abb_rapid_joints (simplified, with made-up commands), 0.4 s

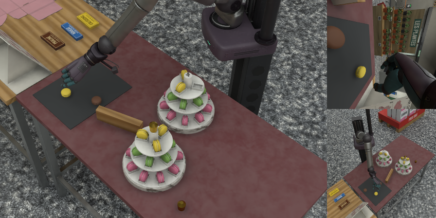R joints -15 61 -13 82 -21 -23 -33, 761 75 96, 62 -41 -67, 57 82 2, 30, tips 15 15 125, 15 78 126, 6 43 74, -10 40 66, -21 39 59. Torso joints 753. Base. Camera 664 1455 1439, -15 -64 -75, -98 22 1
MoveAbsJ [-15.0,61.0,-12.8,82.1,-20.9,-23.3,-33.0], v10, fine, tool0;
g_MoveTo 30.1;
Set_thumb [14.5,15.5,124.5];
Set_index [14.7,77.9,125.7];
Set_middle [6.4,43.3,74.2];
Set_ring [-10.0,40.3,65.8];
Set_little [-21.5,39.2,59.4];
Set_torso [752.7];
Set_base [0.0,0.0,0.0];

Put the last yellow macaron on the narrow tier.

MoveAbsJ [-18.2,68.2,-17.0,78.2,-14.3,-25.8,-35.8], v150, fine, tool0;
Set_thumb [14.6,15.6,124.5];
Set_index [14.7,78.2,125.7];
Set_middle [6.5,43.3,74.3];
Set_ring [-10.2,40.2,65.7];
Set_little [-21.3,39.2,58.9];
Set_base [0.1,-0.1,0.0];
